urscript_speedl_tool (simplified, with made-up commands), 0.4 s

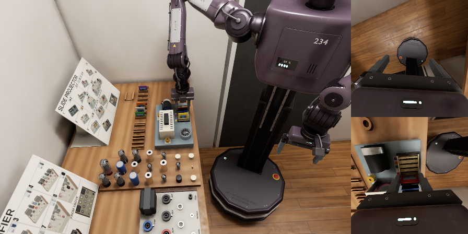R 5 776 798, 0 100 0, 100 0 5, 49. L 410 667 424, 0 100 0, -93 0 37, 110. Base. Camera 864, -3 73 69, 100 4 0

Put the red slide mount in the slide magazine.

right: speedl(in_tool([-0.001, 0.000, 0.007, 0.00, 0.00, 0.00]), a=5)
right: rq_move(119)
left: speedl(in_tool([0.000, 0.000, 0.000, 0.00, 0.00, 0.00]), a=5)
left: rq_move(0)
set_base([0.000, 0.000, 0.000])
